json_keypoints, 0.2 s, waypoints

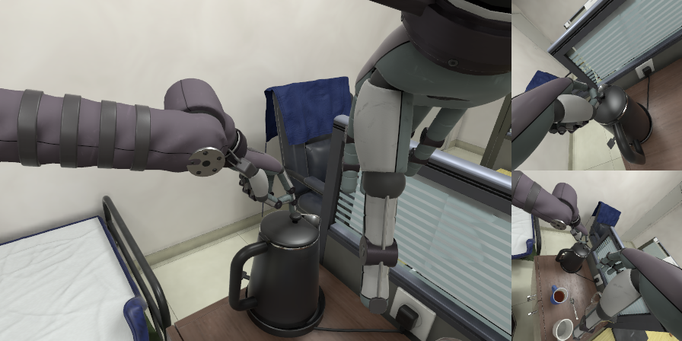R 340 -354 478, 0 0 -100, 100 0 0, 114, tips 15 -24 137, 21 109 141, 4 109 141, -13 110 136, -28 111 118. L 636 -237 261, 4 -4 -100, -76 64 -6, 0, tips 34 -88 105, 29 -110 143, 5 -32 67, -9 -29 61, -21 -30 56. Camera 123 -307 628, 87 14 -46, 18 -98 3
{"right": {"points": [340.8, -354.7, 597.7, 273.4, -354.4, 477.9, 407.6, -354.5, 477.6], "thumb": [15.1, -24.4, 137.4], "index": [21.1, 109.2, 140.6], "middle": [3.9, 109.5, 140.5], "ring": [-12.6, 110.0, 135.9], "little": [-28.1, 111.1, 118.2]}, "left": {"points": [631.8, -232.3, 380.9, 628.8, -230.8, 260.5, 644.1, -243.6, 261.7], "thumb": [34.2, -88.5, 105.1], "index": [29.2, -109.8, 143.4], "middle": [5.5, -31.6, 67.5], "ring": [-9.1, -29.4, 61.1], "little": [-21.1, -29.9, 56.0]}}

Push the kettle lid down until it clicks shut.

{"right": {"points": [340.0, -353.6, 598.4, 272.6, -353.3, 478.6, 406.8, -353.3, 478.3]}, "left": {"points": [607.4, -213.1, 432.5, 602.9, -209.0, 312.2, 618.2, -221.9, 312.9], "thumb": [34.1, -88.4, 105.0], "index": [29.2, -111.9, 142.1], "middle": [5.4, -31.6, 67.4], "ring": [-9.2, -29.5, 61.1], "little": [-21.1, -29.9, 55.9]}}
